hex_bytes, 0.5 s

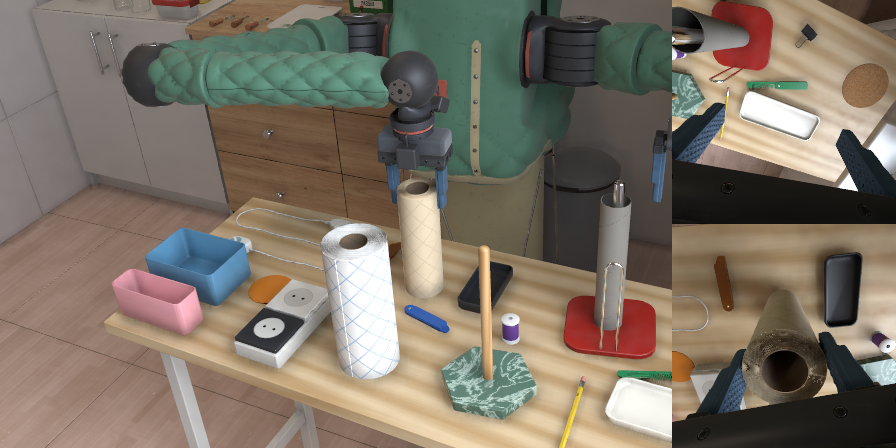R 51 707 1174, 0 100 0, 92 0 -38, 67. L 410 597 920, 0 100 0, 92 0 -38, 110. Camera 888, -7 53 84, 99 12 0

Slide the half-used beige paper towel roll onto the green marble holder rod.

7E58164F880180681E6D57FC801803800800800000
